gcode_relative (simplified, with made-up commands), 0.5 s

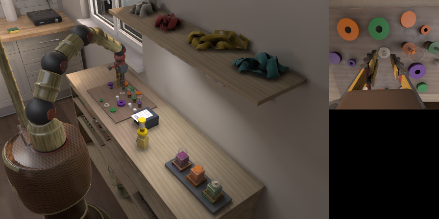R 653 372 79, -1 0 -100, -1 -100 0, 32. Base. Camera -130 -1107 1112, 50 63 -60, 79 -61 2

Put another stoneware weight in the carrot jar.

G91 G1 X0.3 Y-0.5 Z-10.2
